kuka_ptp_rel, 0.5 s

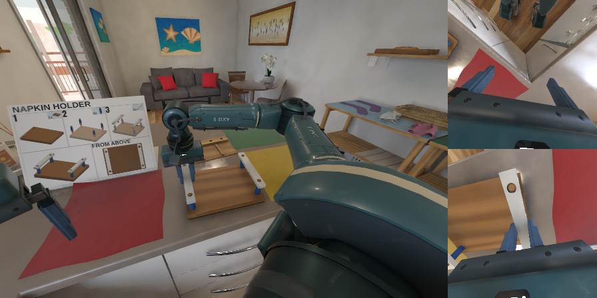R joints 93 62 -89 110 -87 93 -100, 427 -281 978, 0 -1 -100, 52 85 0, 23. L joints 108 23 -81 109 112 -100 89, 350 40 1104, 0 0 -100, 0 100 0, 110. Torso joints 385. Base. Head -49 33. Camera 87 -67 1334, 55 -64 -54, -76 -65 0

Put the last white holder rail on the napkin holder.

R: PTP_REL {A1 -0.71, A2 0.80, A3 -0.19, A4 0.12, A5 -0.43, A6 -0.73, A7 0.99}
R: GRIP(0.0)
L: PTP_REL {A1 -0.01, A2 -0.10, A3 -0.04, A4 -0.14, A5 -0.02, A6 -0.02, A7 -0.05}
